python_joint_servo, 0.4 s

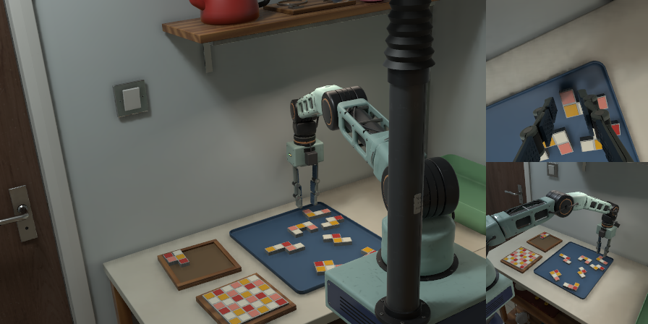R joints 16 77 -3 36 4 68 -9, 696 -195 56, 0 1 -100, -15 -99 -1, 36. Torso joints 413. Base. Camera -731 742 882, 82 -42 -38, -48 -87 -8
arm.servo_j([0.274, 1.336, -0.053, 0.628, 0.070, 1.182, -0.166])
arm.gripper.move(0.036)
torso.move(0.413)
base.move(0.000, 0.000, 0.000)

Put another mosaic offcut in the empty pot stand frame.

arm.servo_j([0.274, 1.349, -0.055, 0.613, 0.068, 1.181, -0.163])
